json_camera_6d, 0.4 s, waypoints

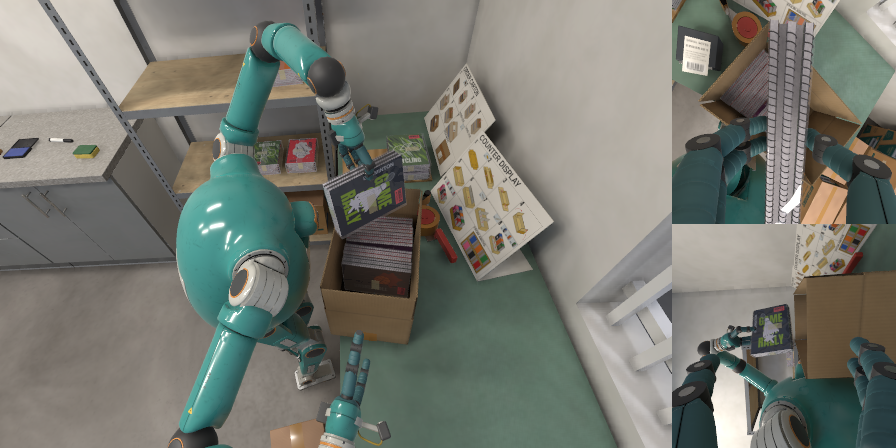R 46 251 661, 28 -77 58, 9 62 78, 126, tips 0 -75 146, 12 74 146, -12 74 147. L 64 -125 805, 35 67 66, 45 50 -74, 31, tips 0 26 144, 12 -22 146, -12 -22 146. Base. Camera 1015, -9 -63 -78
{"right": {"position": [0.046, 0.251, 0.661], "rotation": [0.957, 0.165, -0.237, 0.085, 0.622, 0.778], "gripper": 0.126, "thumb": [0.000, -0.075, 0.146], "index": [0.012, 0.074, 0.146], "middle": [-0.012, 0.074, 0.147]}, "left": {"position": [0.064, -0.125, 0.805], "rotation": [0.820, -0.558, 0.126, 0.451, 0.496, -0.742], "gripper": 0.031, "thumb": [0.000, 0.026, 0.144], "index": [0.012, -0.022, 0.146], "middle": [-0.012, -0.022, 0.146]}, "base": [0.000, 0.000, 0.000]}

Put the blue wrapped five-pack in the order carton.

{"right": {"position": [0.046, 0.251, 0.661], "rotation": [0.957, 0.165, -0.237, 0.085, 0.622, 0.779], "gripper": 0.126, "thumb": [0.000, -0.075, 0.146], "index": [0.012, 0.074, 0.147], "middle": [-0.012, 0.074, 0.147]}, "left": {"position": [0.065, -0.043, 0.747], "rotation": [0.865, -0.495, 0.081, 0.375, 0.532, -0.759], "gripper": 0.016, "thumb": [0.000, 0.004, 0.136], "index": [0.012, -0.004, 0.140], "middle": [-0.012, -0.002, 0.139]}, "base": [0.000, 0.000, 0.000]}
